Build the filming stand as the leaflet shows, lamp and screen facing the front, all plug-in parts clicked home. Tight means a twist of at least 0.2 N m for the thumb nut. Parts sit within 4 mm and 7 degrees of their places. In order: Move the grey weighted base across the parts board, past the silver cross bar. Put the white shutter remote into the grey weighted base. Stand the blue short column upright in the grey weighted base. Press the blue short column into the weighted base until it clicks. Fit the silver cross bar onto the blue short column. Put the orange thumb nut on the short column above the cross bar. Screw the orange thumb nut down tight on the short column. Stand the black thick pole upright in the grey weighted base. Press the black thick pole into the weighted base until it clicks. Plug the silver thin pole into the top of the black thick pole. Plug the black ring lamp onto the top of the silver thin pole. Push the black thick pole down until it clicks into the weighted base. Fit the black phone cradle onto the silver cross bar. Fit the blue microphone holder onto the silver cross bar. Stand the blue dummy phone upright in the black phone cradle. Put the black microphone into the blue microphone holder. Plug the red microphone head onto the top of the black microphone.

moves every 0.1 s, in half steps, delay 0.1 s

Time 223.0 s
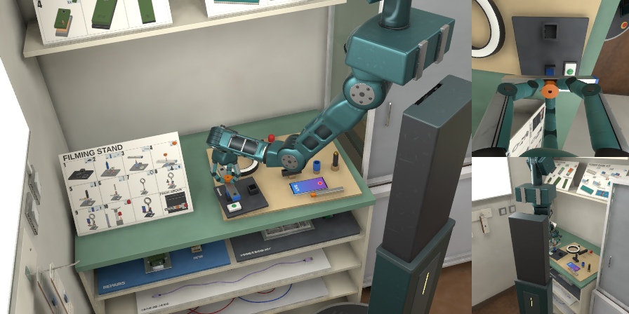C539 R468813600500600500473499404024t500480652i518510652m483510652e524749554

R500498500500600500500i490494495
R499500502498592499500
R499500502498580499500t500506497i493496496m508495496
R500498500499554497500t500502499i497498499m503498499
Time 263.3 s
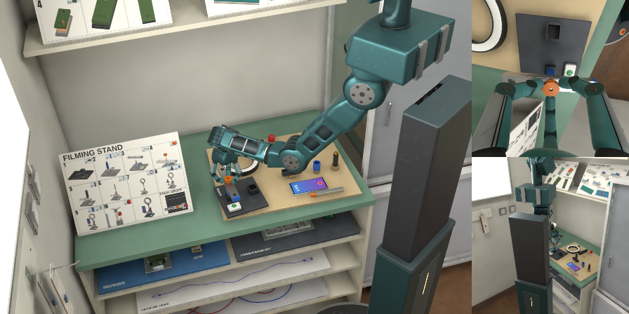C539 R468812600500600499500499400029t500478651i521512652m481511652e525750553

R501500503501414503500t500503501i497498500m503499501
R501500503501452503500
R500500500t500499500i496498500
R501502498500502500500t500501499i500500501m502499499
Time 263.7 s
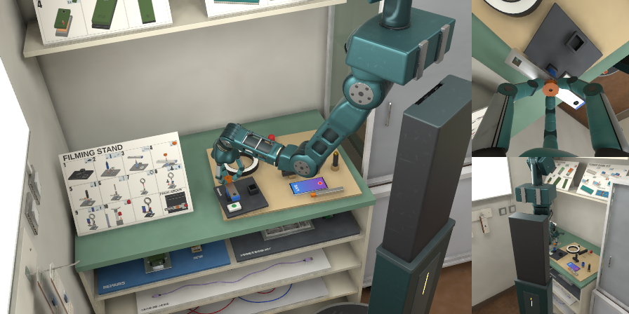C539 R468812601500600500548500412027t500479653i519511652m481511653e533755552

R501502498500534500500t500510496i490494495m512493494
R501502498498574499500t500516493i483490490m519489489
R500502500498602499500t500513494i486492492m516491491
R500500500501612498500t500513494i485492492m518490490
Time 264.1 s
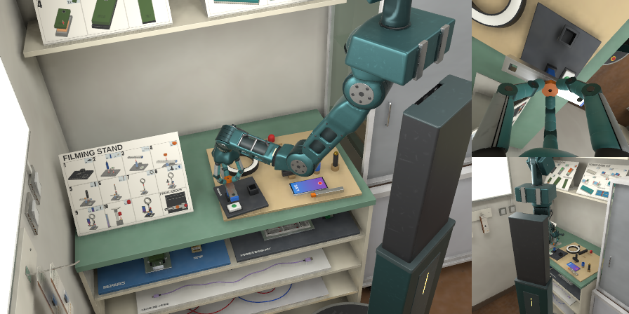C539 R468812601500600499517499401023t500480652i517510651m483510652e531754552

R499498502501614498500t500516493i483491491m519489489
R501500503501614498500t500520490i480489488m521488487
R502500501499608497500t500521490i475486485m524486485
R504498497499602497500t500519490i475486485m522487486
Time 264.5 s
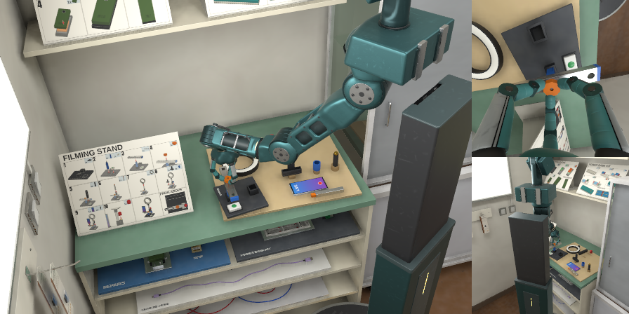C539 R468812601499600500443499418022t500481651i519511652m485509651e518745556

R502498496498588499500t500518491m522488487
R498498499500560500500t500516492i478487487
R502500501499532497500i479488488m522488487
Ri481489489m521489488
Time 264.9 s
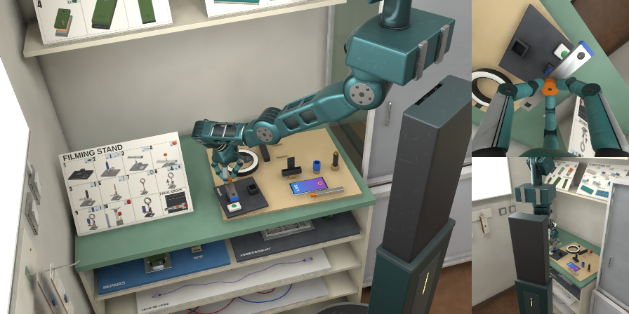C539 R468812601500600500411500455022t500479652i517510651m484509652e507731564

Rt500518491m520489488
Ri482489489m519490488
Ri482489490m519490489
hold
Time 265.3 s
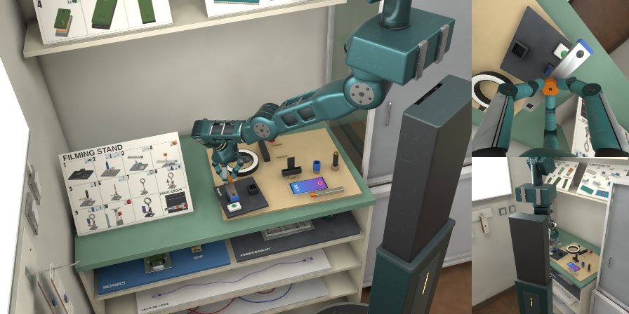C539 R468812601500600500409500458022t500480652i518510651m484509652e505728565

Ri480488489m520489489
hold
R504500497500498500500
R501500498500494500500
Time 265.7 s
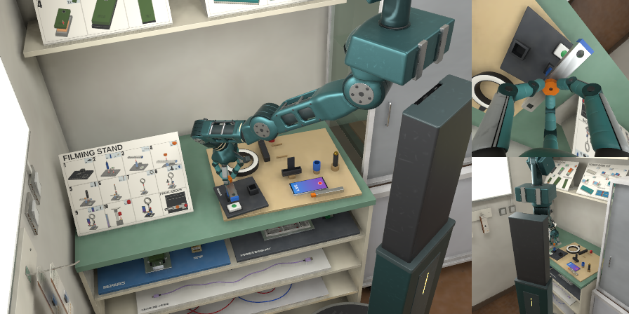C539 R468812601500600500409500458022t500481652i518510652m484509652e505728565

R501500498500488500500
R501500498499484502500
R501500498499482502500i481489489m520490489
R503500499500484500500m519490489
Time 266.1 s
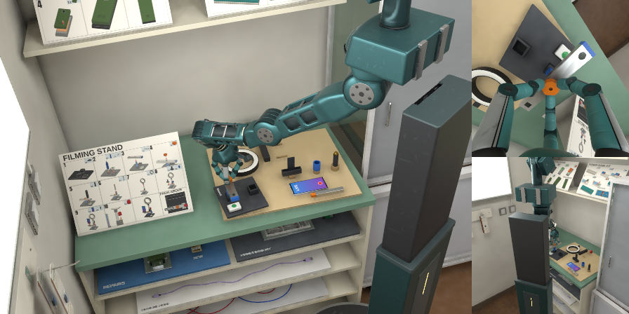C539 R468812601500600499414499449022t500481652i518510652m484509652e508732563

R503500499501486498500i480488489m519490489
R500500500500490500500t500512495i486492493m513494494
Rm513494494
Rm513494494
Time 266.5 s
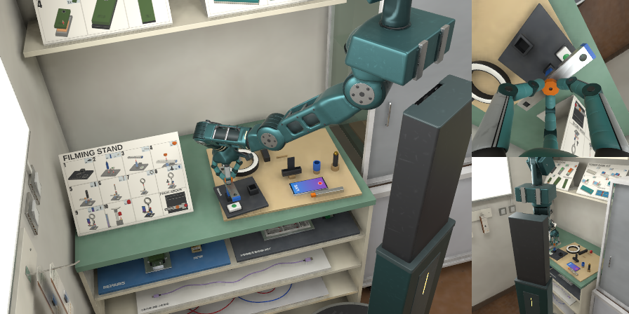C539 R468812601500600499418499442023t500480652i518510652m484509652e510735562

Ri487492493m513494493
Rm513495494
Rt500512495i487492494m512495494
Ri487492494m512495495
R498502499i488492494m512495495
Ri488492494m512495495
Ri488492494m512495495
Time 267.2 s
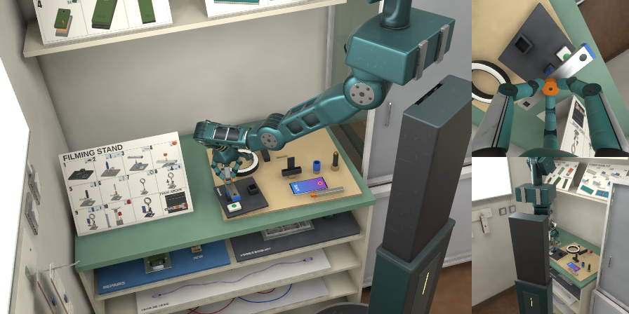C539 R468812601500600500418499442023t500480652i518511652m484509652e510735562

Rm512496494
Rt500513494i486491493m514495493
Rt501515493i484490491m516493492
Rt501516492i483489490m517493491
R501500498i483489490m518493491
R500498500i482489490m518493491
R500494500t501512495i488492494m513496495
R500492500t501512494i487492493m513496494
